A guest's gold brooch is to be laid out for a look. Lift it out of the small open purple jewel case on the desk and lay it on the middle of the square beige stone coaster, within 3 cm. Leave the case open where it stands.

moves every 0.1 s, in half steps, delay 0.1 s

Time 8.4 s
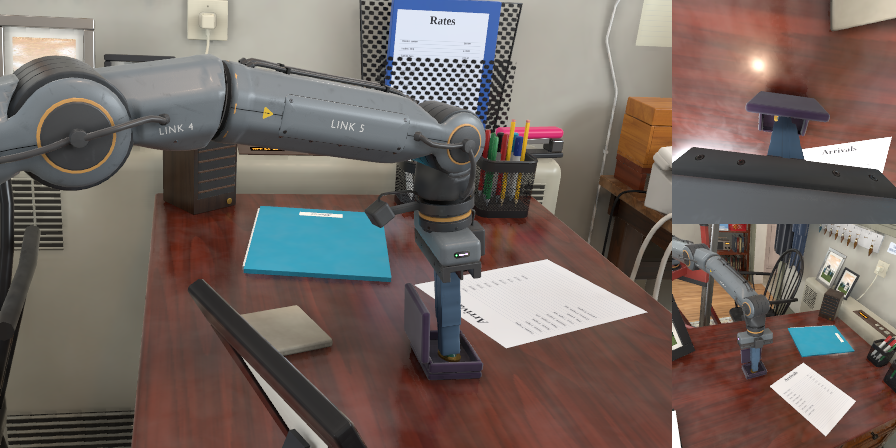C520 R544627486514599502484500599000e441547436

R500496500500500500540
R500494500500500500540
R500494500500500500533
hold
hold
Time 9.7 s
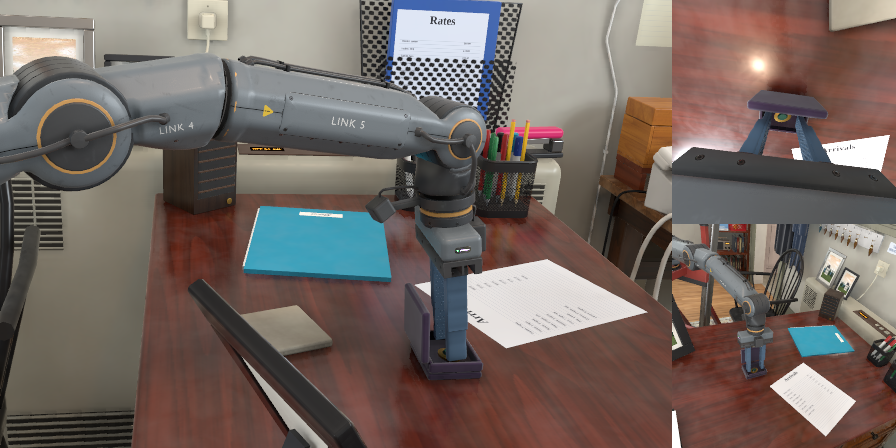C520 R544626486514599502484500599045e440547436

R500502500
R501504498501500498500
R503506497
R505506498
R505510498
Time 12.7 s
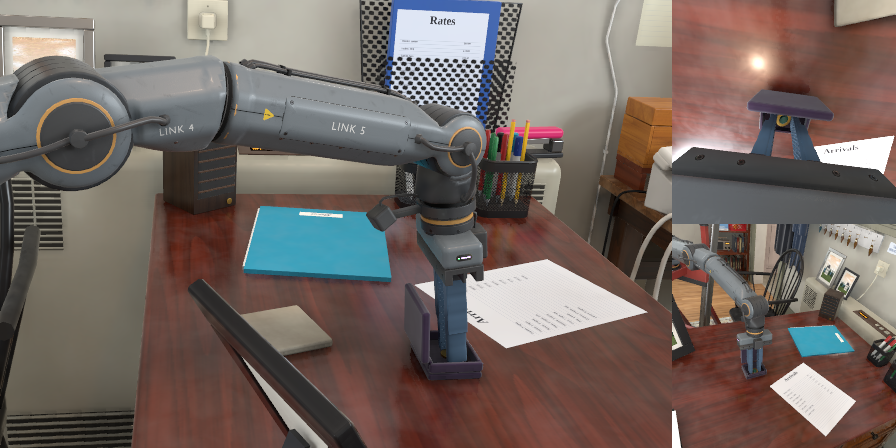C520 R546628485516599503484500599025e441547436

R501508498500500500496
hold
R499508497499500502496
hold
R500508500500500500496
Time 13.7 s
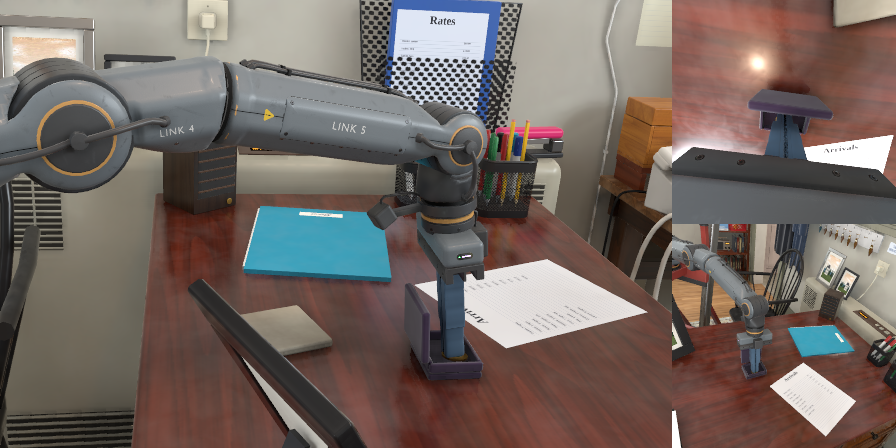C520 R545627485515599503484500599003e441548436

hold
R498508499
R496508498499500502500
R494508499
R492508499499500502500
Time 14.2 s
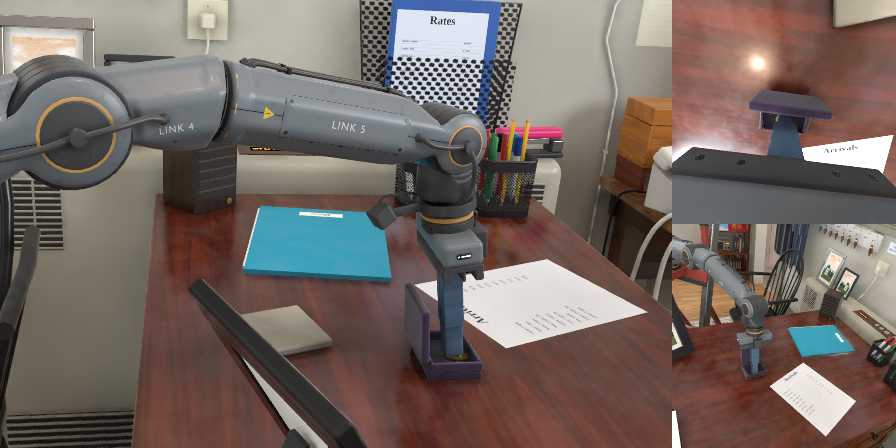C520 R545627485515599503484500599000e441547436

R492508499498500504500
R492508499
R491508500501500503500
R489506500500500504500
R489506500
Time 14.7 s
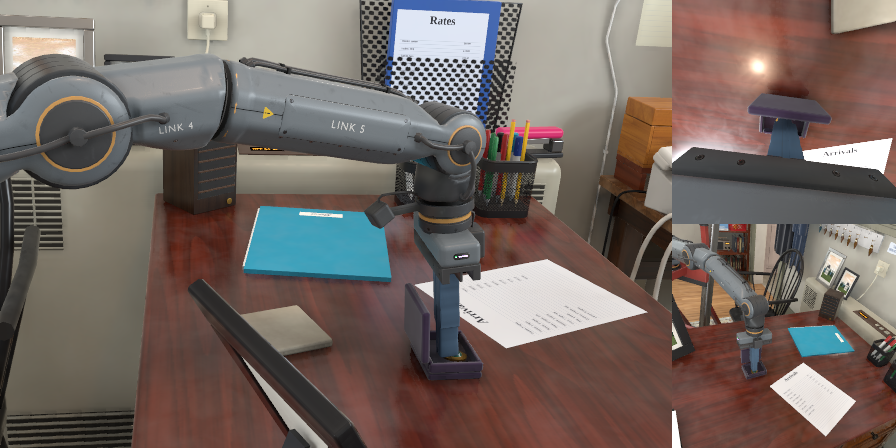C520 R544627485513599502484500599000e440546436

R489506500
R491506500499500502500
R494506499498500504500
R496502500
R498498499501500503540
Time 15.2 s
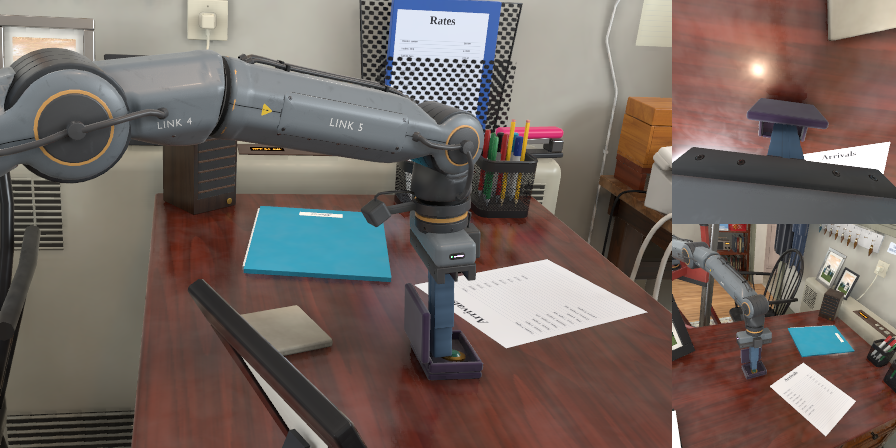C520 R542628485511599501484500599000e440546436

R500492500502500501540
R503490499500500500540
R504490502500500500540
R506494501500500500525
R504496500
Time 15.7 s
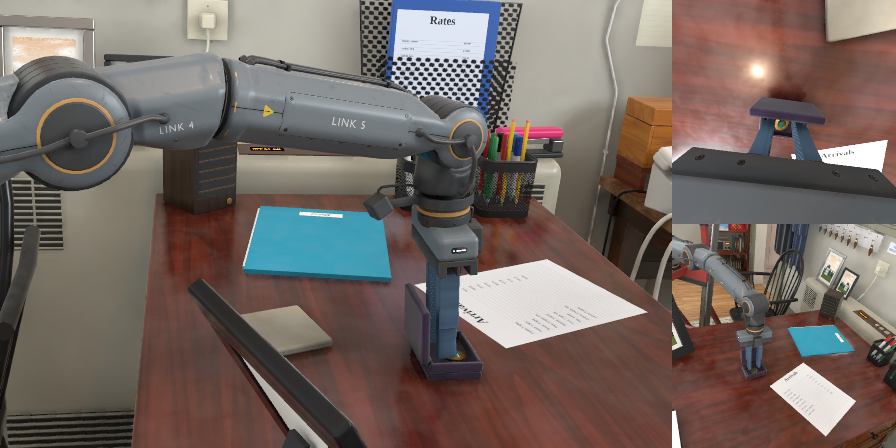C520 R542626485510599502484500599040e441548436

hold
R502500501
hold
hold
hold
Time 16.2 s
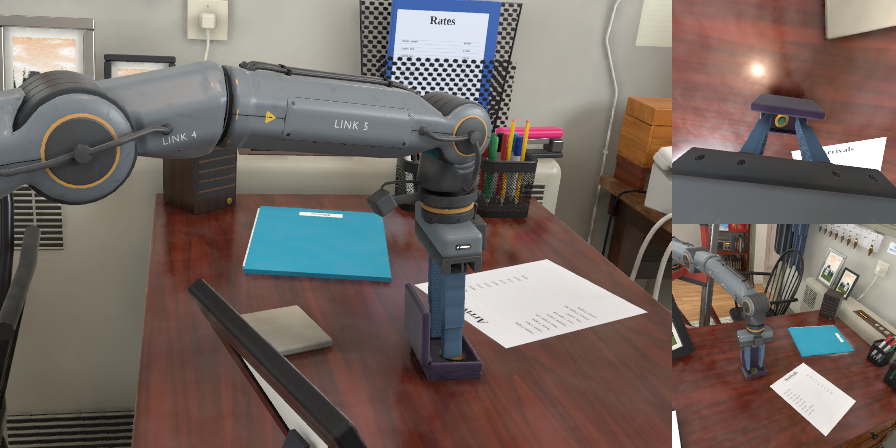C520 R543625485510599502484500599044e441551436

R503502499501500498496
R507504499500500496500
R512504499500500496500
R511504500500500496496
R512504499501500494500
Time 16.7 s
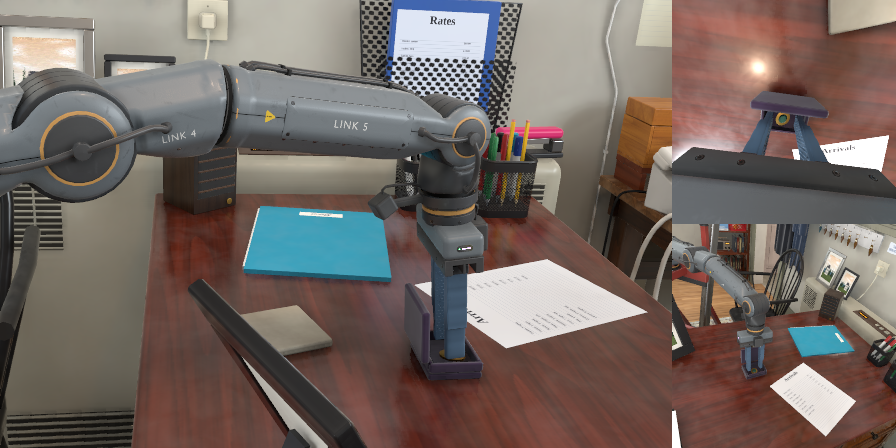C520 R544625485513599502484500599037e441550436

R511504500
R511508500502500496500
R509512500
R504504500
R502510501
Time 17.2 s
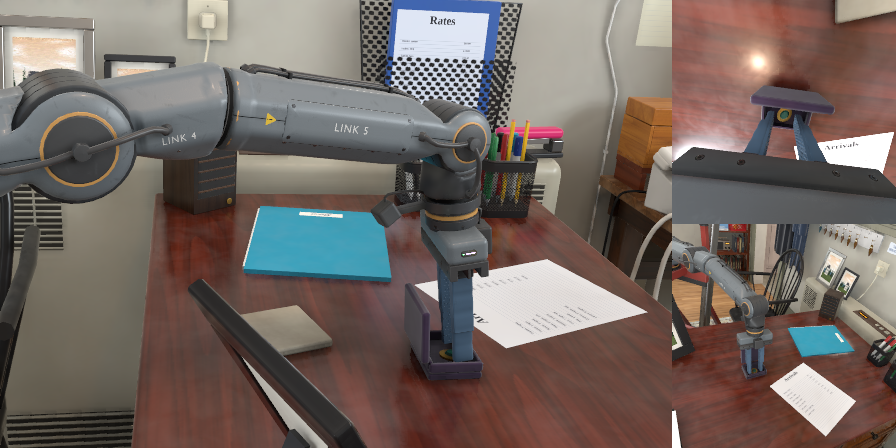C520 R547626485516599503484500599037e441550436

R500506500
R500508500
R500506500
R500508500
R498506499
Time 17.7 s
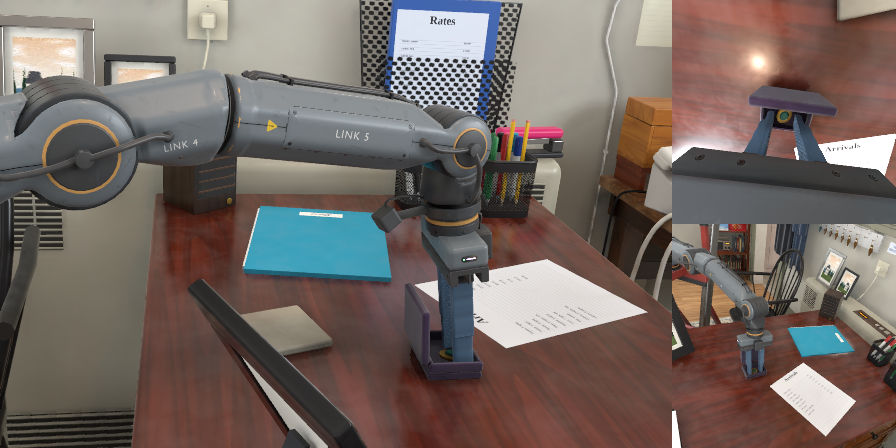C520 R547628485516599503484500599037e442552436

R498508499
hold
R500502500
hold
hold
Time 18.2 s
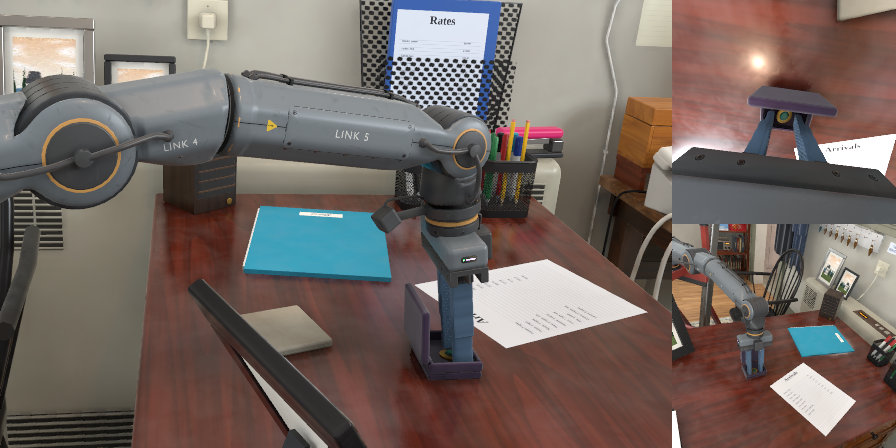C520 R547628485516599503484500599037e442552436

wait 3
R498502499500500500497
R498504499
hold
R501504498500500500497
hold
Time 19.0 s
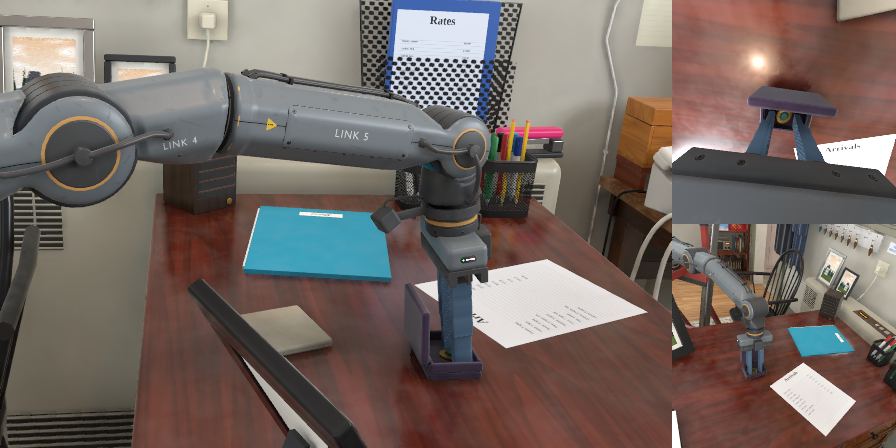C520 R547628485516599503484500599034e441551436

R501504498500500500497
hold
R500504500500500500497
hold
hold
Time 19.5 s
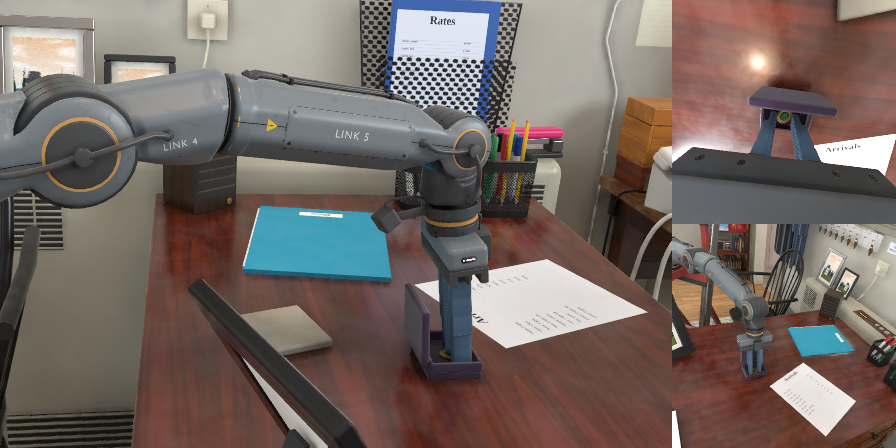C520 R547628485516599503484500599027e442551436

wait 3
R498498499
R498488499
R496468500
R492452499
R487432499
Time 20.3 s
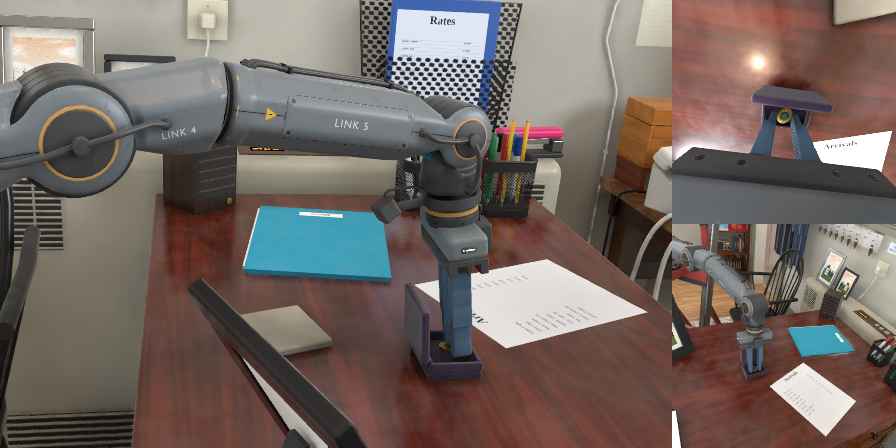C520 R546623485516599503484500599027e441549436

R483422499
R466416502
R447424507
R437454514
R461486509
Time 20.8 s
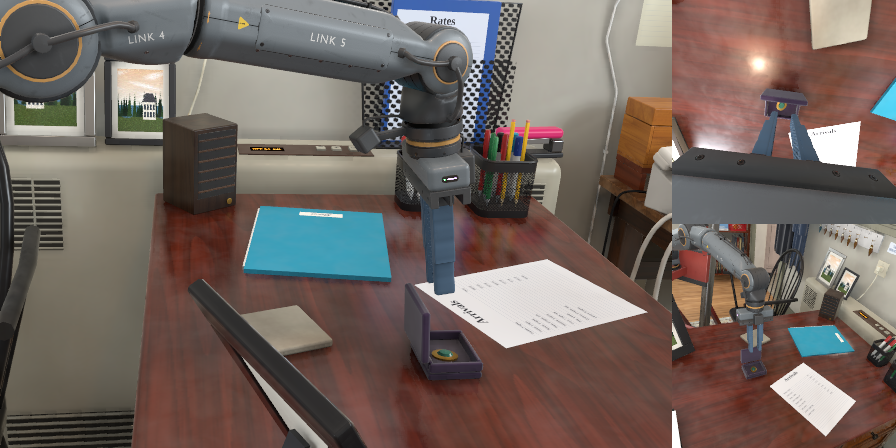C520 R537603486516599503484500599024e434527434

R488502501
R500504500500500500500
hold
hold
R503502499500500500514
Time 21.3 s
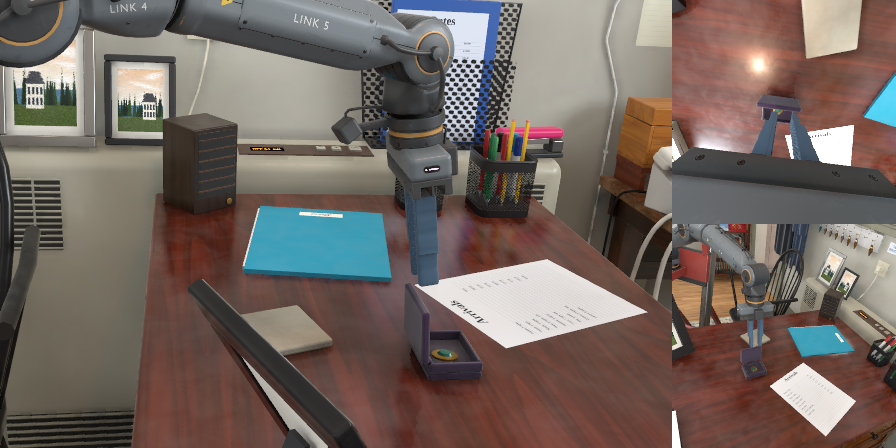C520 R534602487516599503484500599024e430520434

R516504494500502500500
R533512490499506502500
R540536489500510504500
R536560492500512504500
R525576494499512502500
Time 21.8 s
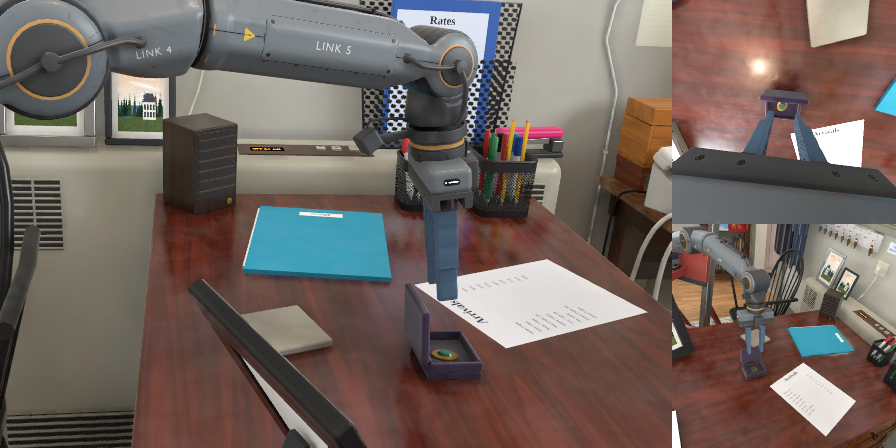C520 R541607485514599502489500599038e436531435

R513580499499512502500
R508566501499508502500
R506552501499504502500
R504528502500502500500
R502514501
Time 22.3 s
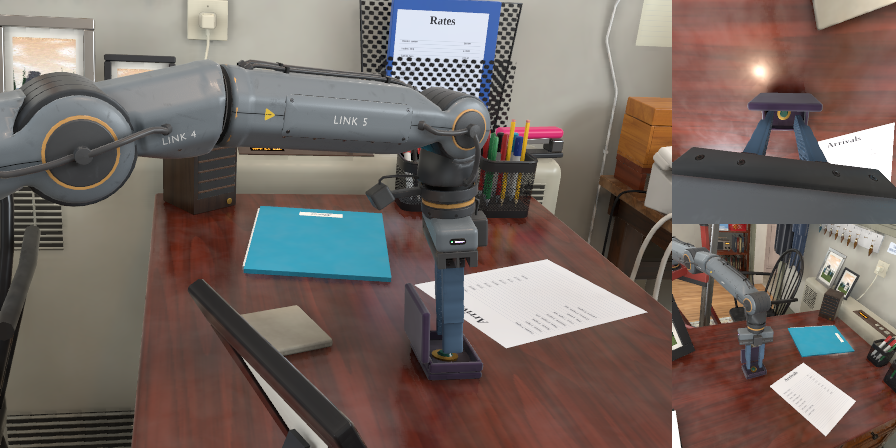C520 R544623485512599500497500600038e441551437

hold
hold
hold
hold
R498502499500502500497
R498504499500508500500
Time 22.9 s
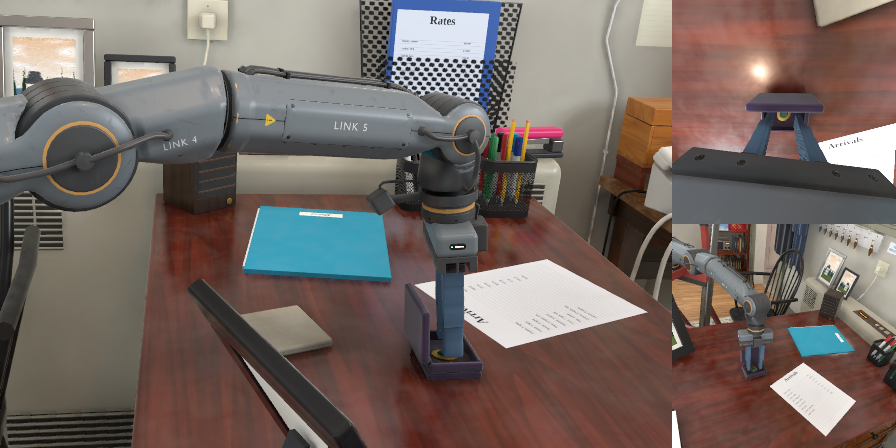C520 R544625485513599500497500600038e441552437

R499506497500516500500
R499510497500520500500
R499508497501520498500
R498508499501516498500
R498508499500510500500
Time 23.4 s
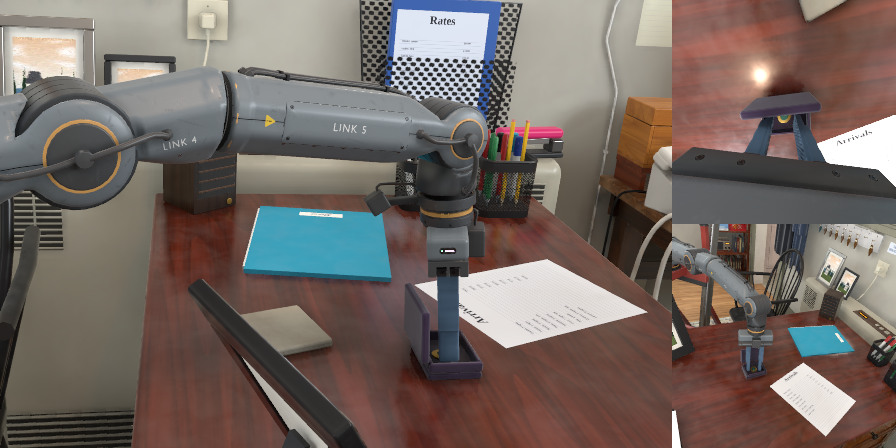C520 R544626485513599499513500599035e441552437

R498510499499506502500
R499508497500502500500
hold
R500506500
R500508500
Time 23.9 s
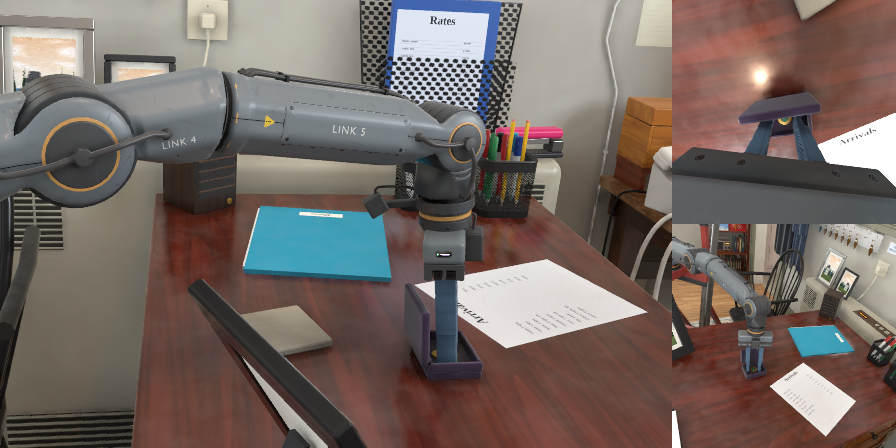C520 R544627484513599498516500599035e441552437

R500508500
R500502500
hold
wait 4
R500502500500500500497
hold
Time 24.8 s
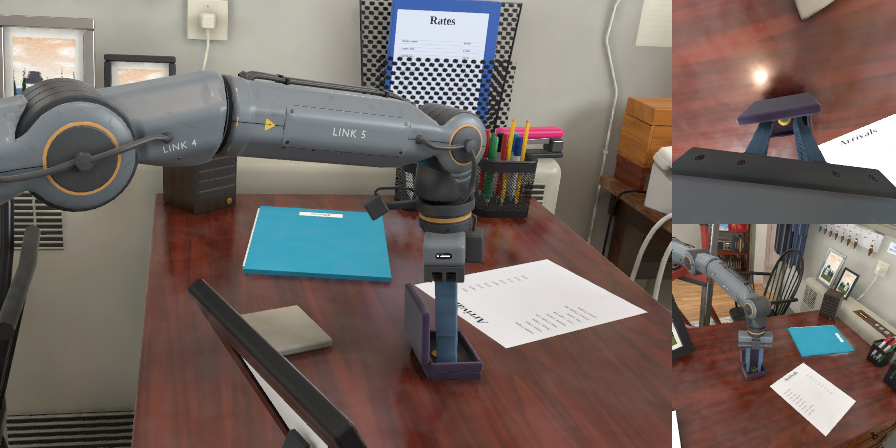C520 R544628485513599498516500599035e441553437

R500504500
hold
R500504500500500500497
hold
hold
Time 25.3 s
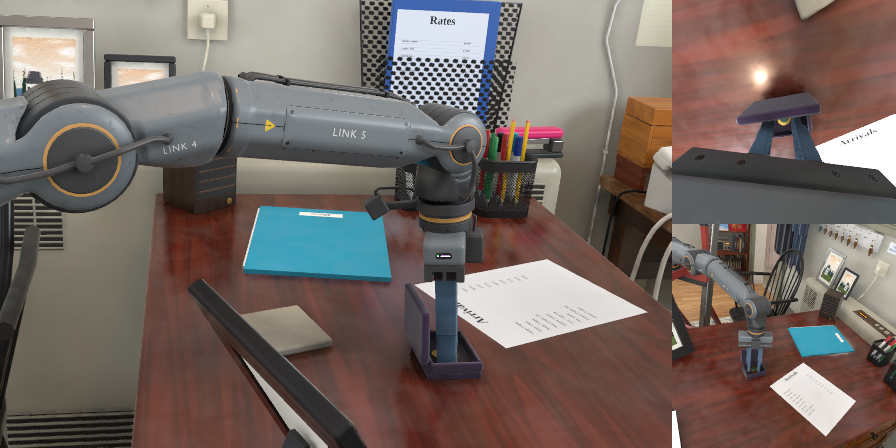C520 R544628485513599498516500599029e441553437

R500504500500500500497
hold
R500504500500500500497
hold
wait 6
R498498499
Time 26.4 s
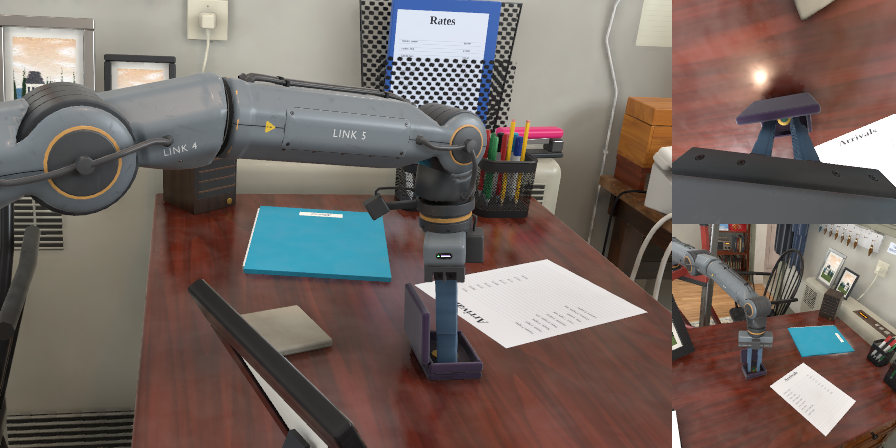C520 R544628485513599498516500599025e441554437

R496488498
R496472498
R496458500
R493446501
R488430501
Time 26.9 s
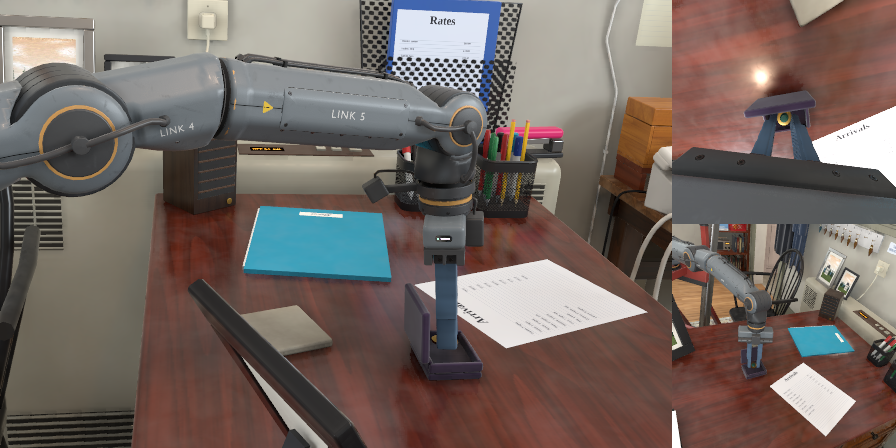C520 R543621485513599498516500599025e441549437

R484420502
R476414505
R458436510
R441462515
R426486518
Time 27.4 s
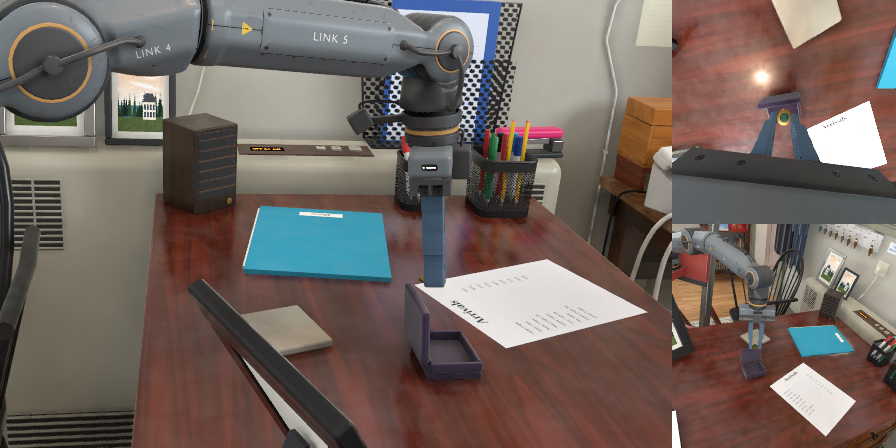C520 R536602486513599498516500599025e435532437

R414502521
R406512524
R403520527
R405524526
R405530526
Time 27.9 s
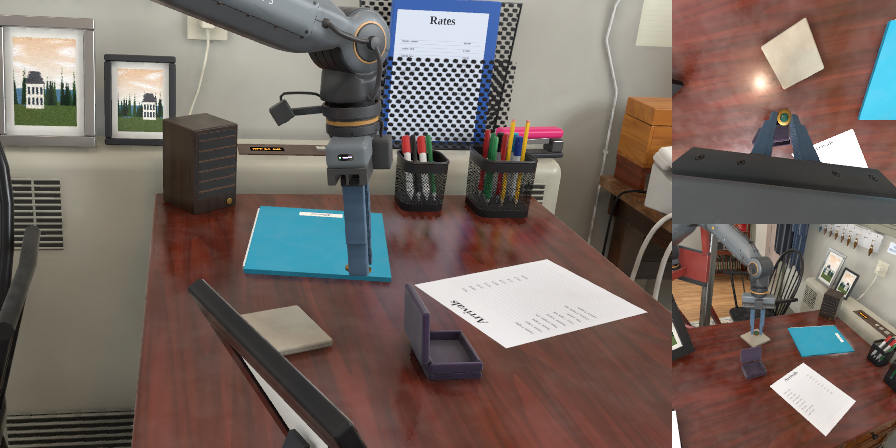C520 R514603492513599498516500599025e420507436

R413540523
R424552519
R441560515
R462560512
R480556506
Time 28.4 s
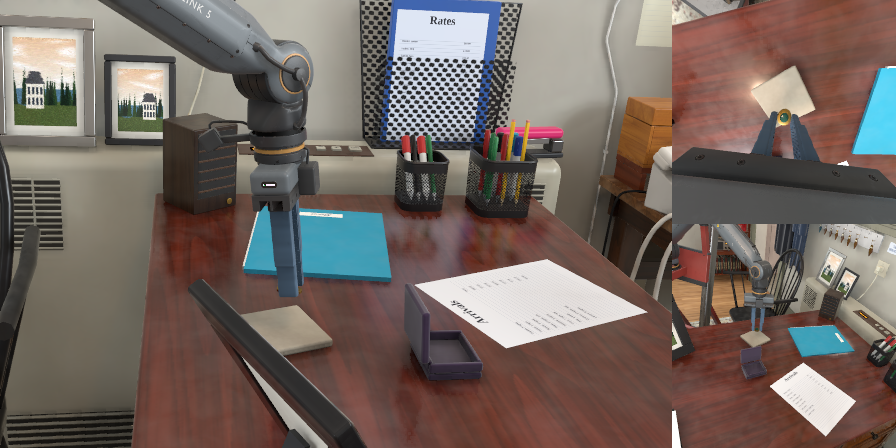C520 R492616498513599498516500599025e410499439

R490546502
R497530501
R500520500
hold
hold
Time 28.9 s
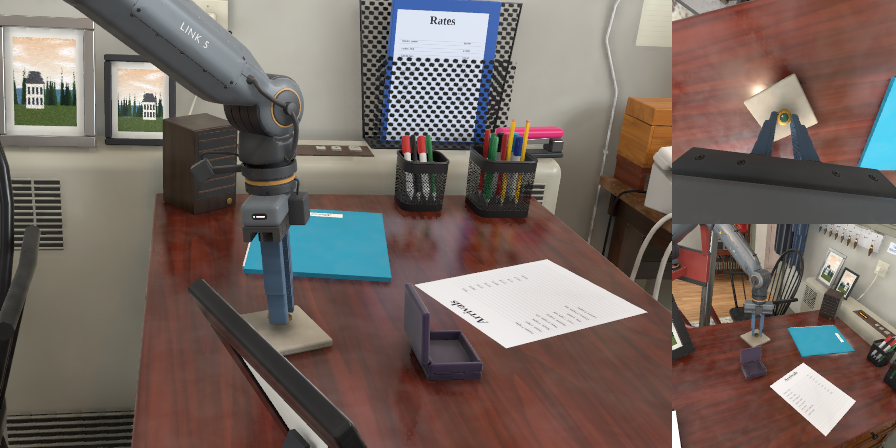C520 R490624498513599498516500599025e411501441

R500502500
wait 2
R500502500
R499508497
R500512496
R500514496
R500512496
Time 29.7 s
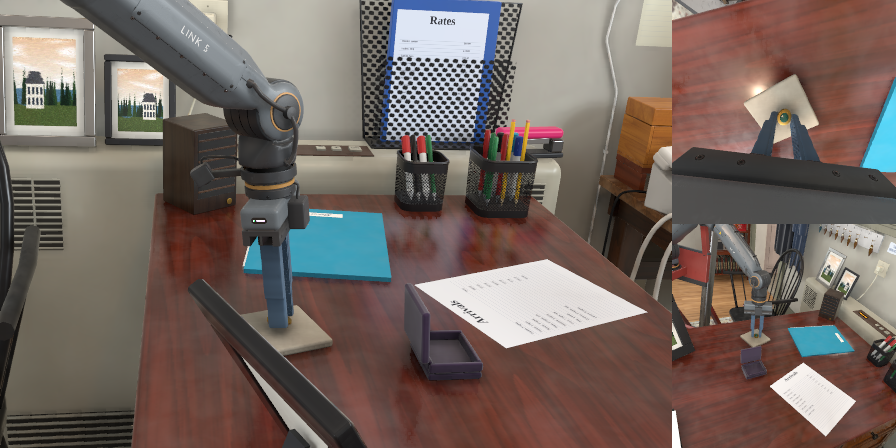C520 R490626498512599498516500599025e411502441

R501510498
R500508500
R500508500
R500502500
hold
hold
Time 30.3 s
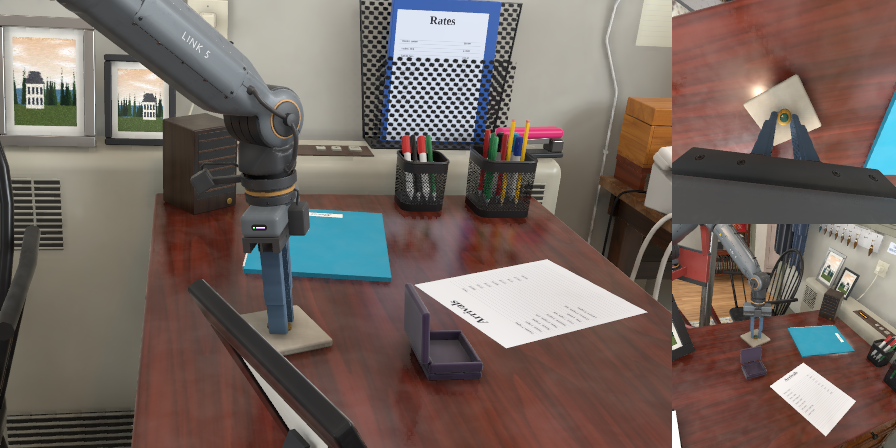C520 R490628498512599498516500599025e412502441

hold
hold
hold
R500502500500500500523
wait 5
R498496499
R496480500
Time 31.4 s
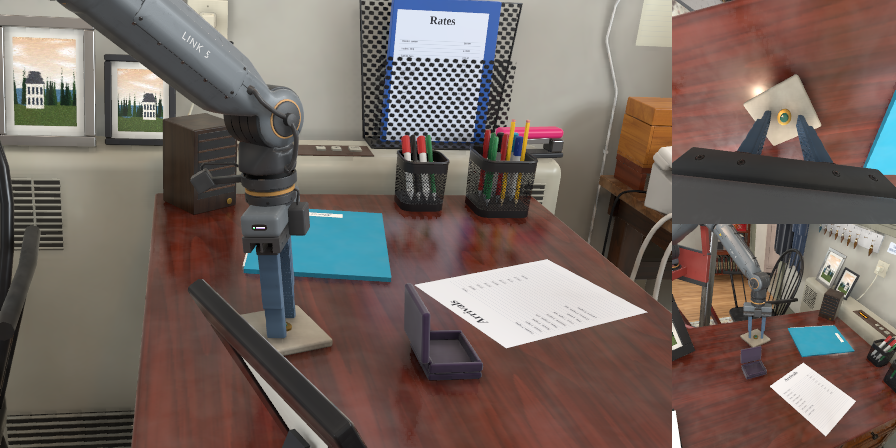C520 R490627498512599498516500599048e412502441

R493460501500500500532
R493438501
R491424500500500500540
R488416501500500500540
R488426501500500500527
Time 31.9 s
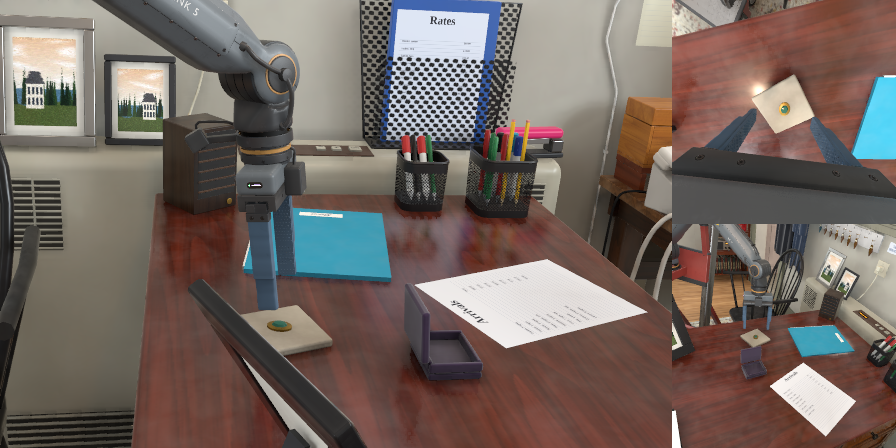C520 R488612498513599498516499599112e407496438

R491442500
R496462500
R497482501
R498496499
hold
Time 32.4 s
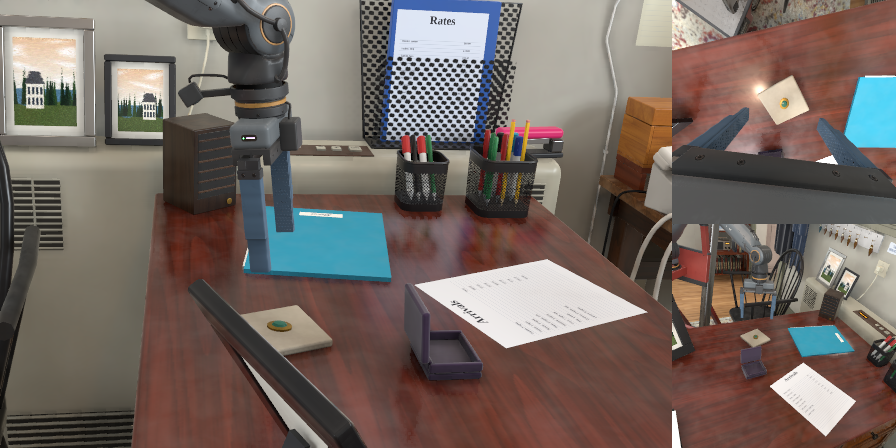C520 R486600498513599498516499599128e403491435

hold
hold
hold
hold
hold
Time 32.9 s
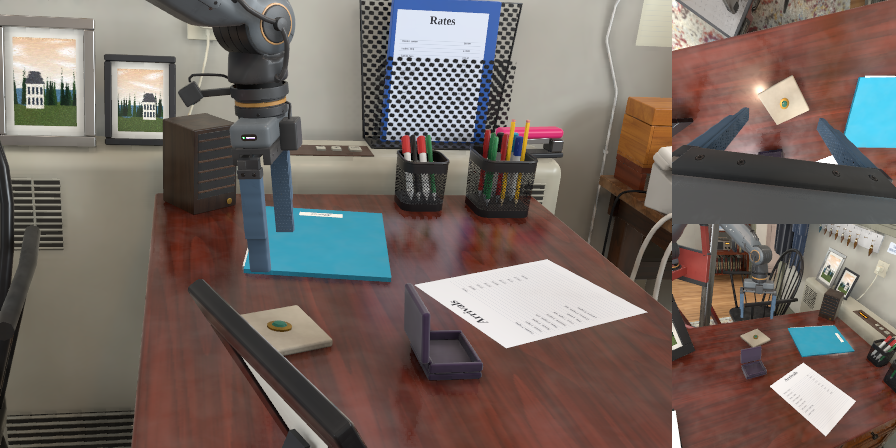C520 R486600498513599498516500599128e403491435

hold
hold
hold
hold
hold
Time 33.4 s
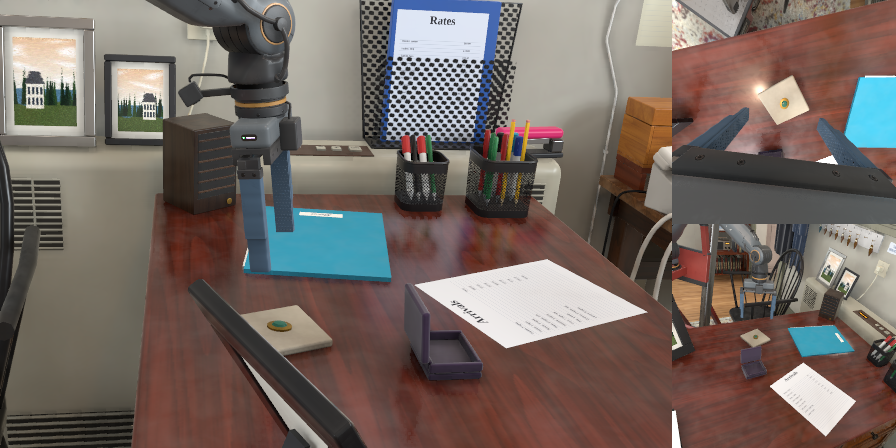C520 R487600498513599498516500599128e403491435

done
